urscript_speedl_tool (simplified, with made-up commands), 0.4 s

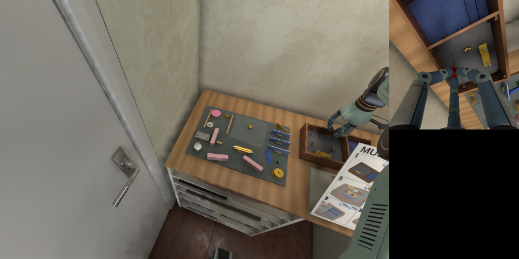R 583 604 417, 0 100 -1, -97 0 -24, 10, tips 0 -12 146, 11 7 147, -12 7 147. Base. Camera 699, 0 82 58, 100 0 0

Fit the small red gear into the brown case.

speedl(in_tool([0.000, 0.000, 0.013, 0.00, 0.00, 0.00]), a=5)
rq_move(255)
set_thumb([0.000, 0.000, 0.000])
set_index([0.000, 0.000, 0.000])
set_middle([0.000, 0.000, 0.000])
set_base([0.000, 0.000, 0.000])
